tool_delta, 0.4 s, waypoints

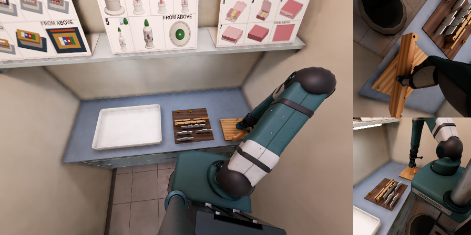R 508 818 363, 75 64 16, -66 72 22, 0, tips 46 35 122, 19 35 110, 5 36 70. Base. Camera 964, 0 88 48, 100 0 0

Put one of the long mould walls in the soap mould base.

R504496514501500500500t498503500i501505504m500500501
